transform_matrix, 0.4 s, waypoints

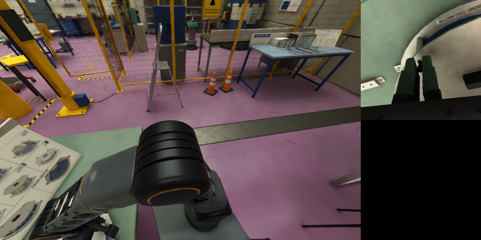R 176 372 121, 0 0 -100, -89 46 0, 9. Base. Camera 13 130 675, 63 -32 -71, -45 -89 0
matrix: -0.463 -0.886 0.004 0.176 -0.886 0.463 0.004 0.372 -0.005 -0.002 -1.000 0.121; gripper: 0.009
base: 0.000 0.000 0.000

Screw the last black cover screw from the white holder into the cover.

matrix: -0.464 -0.886 0.004 0.183 -0.886 0.464 0.003 0.375 -0.005 -0.002 -1.000 0.113; gripper: 0.000
base: 0.000 0.000 0.001
